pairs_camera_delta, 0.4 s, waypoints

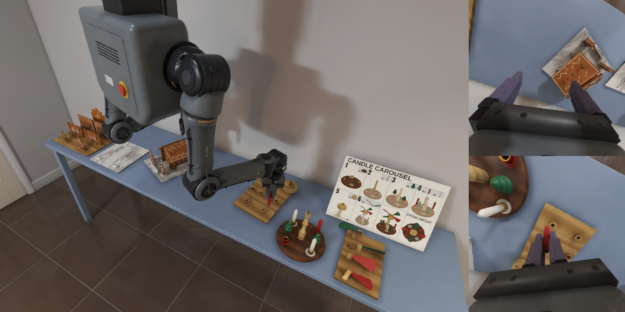R 163 180 1178, -4 80 60, -100 -2 -4, 15. L -217 -112 1345, -4 81 59, -96 -20 21, 94. Base. Camera 1755, 4 -80 -59

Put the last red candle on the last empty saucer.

R: position x=+48 y=+80 z=-100 rotation rx=-0.1 ry=-0.3 rz=-0.2 grip=-15 | L: position x=+0 y=+0 z=+0 rotation rx=+0.1 ry=+0.0 rz=+0.0 | base forward=+0 left=+0 turn_left=+0.0
